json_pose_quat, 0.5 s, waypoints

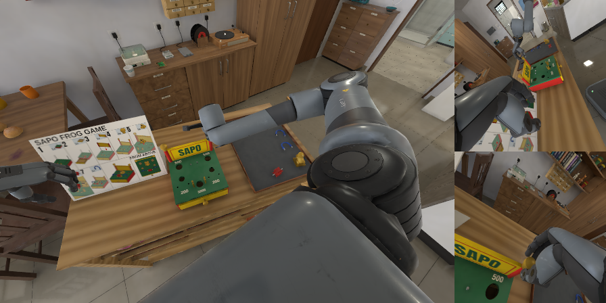R 568 -237 1052, 1 1 -100, 92 -40 1, 26, tips 17 24 123, 25 66 125, 6 66 125, -14 43 56. L 515 256 1157, -2 0 -100, -17 98 0, 35, tips 17 -21 123, 26 -72 125, 6 -73 124, -15 -73 121. Base. Head -33 54. Camera 111 -40 1597, 49 -32 -81, -55 -84 0
{"right": {"position": [0.568, -0.237, 1.052], "rotation": [0.000, 0.836, 0.548, 0.006], "gripper": 0.026, "thumb": [0.017, 0.024, 0.123], "index": [0.025, 0.066, 0.125], "middle": [0.006, 0.066, 0.125], "ring": [-0.014, 0.043, 0.056]}, "left": {"position": [0.515, 0.256, 1.157], "rotation": [0.009, 0.087, -0.996, 0.001], "gripper": 0.035, "thumb": [0.017, -0.021, 0.123], "index": [0.026, -0.072, 0.125], "middle": [0.006, -0.073, 0.124], "ring": [-0.015, -0.073, 0.121]}, "base": [0.000, 0.000, 0.000], "head": [-0.579, 0.945]}

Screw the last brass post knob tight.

{"right": {"rotation": [0.000, 0.822, 0.570, 0.006], "gripper": 0.033, "thumb": [0.017, 0.022, 0.123], "index": [0.025, 0.072, 0.125], "middle": [0.006, 0.072, 0.124], "ring": [-0.013, 0.041, 0.065]}, "left": {"position": [0.514, 0.256, 1.157], "ring": [-0.015, -0.072, 0.121]}, "base": [0.000, 0.000, -0.001], "head": [-0.578, 0.945]}
